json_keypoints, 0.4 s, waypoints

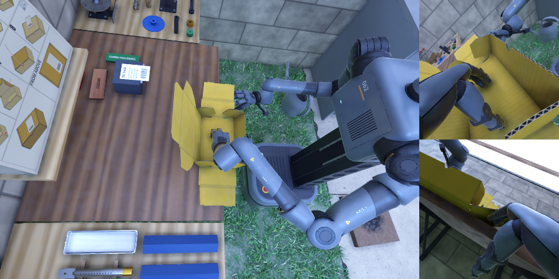R 474 -194 716, 87 31 -38, 36 13 93, 96, tips 17 -13 122, 29 104 124, 6 106 125, -18 107 121. L 551 40 778, 1 -1 -100, 7 100 -1, 81, tips 17 2 123, 28 -95 124, 6 -95 124, -17 -95 121. Base. Camera 739 359 1636, -16 -38 -91, -99 3 16
{"right": {"points": [369.0, -231.7, 761.8, 452.9, -201.6, 662.7, 494.2, -186.4, 770.0], "thumb": [16.8, -12.8, 121.8], "index": [28.9, 104.5, 124.0], "middle": [5.6, 106.3, 124.8], "ring": [-18.0, 107.0, 121.3]}, "left": {"points": [550.1, 41.3, 897.8, 554.5, 90.1, 777.2, 547.6, -10.4, 778.4], "thumb": [17.0, 2.3, 123.4], "index": [28.0, -94.8, 124.3], "middle": [5.6, -95.1, 124.0], "ring": [-16.9, -95.0, 120.7]}, "base": [0.0, 0.0, 0.000]}

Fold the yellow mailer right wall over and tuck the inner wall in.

{"right": {"points": [379.6, -236.0, 817.0, 435.8, -207.1, 699.6, 496.1, -175.6, 793.6], "thumb": [16.8, -13.1, 122.6], "index": [28.7, 106.2, 123.8], "middle": [5.6, 106.6, 124.9], "ring": [-18.4, 107.0, 121.3]}, "left": {"points": [550.7, 45.3, 886.8, 552.7, 84.4, 765.5, 547.1, -1.2, 768.2], "thumb": [18.0, -3.9, 124.4], "index": [28.3, -95.0, 125.3], "middle": [5.6, -94.2, 126.0], "ring": [-17.0, -94.2, 121.1]}, "base": [0.1, 0.0, -0.001]}
